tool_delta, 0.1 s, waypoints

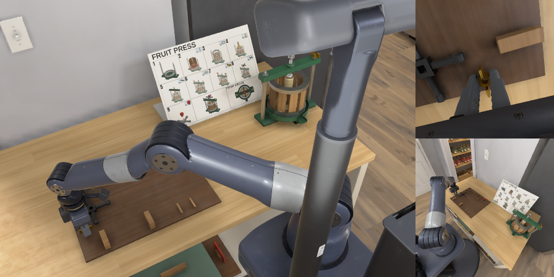R -402 1006 702, 0 100 0, 47 0 -88, 17. Base. Camera 1041, -3 68 73, 100 4 0

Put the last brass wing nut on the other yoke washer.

R533491469500499501491 B500501500
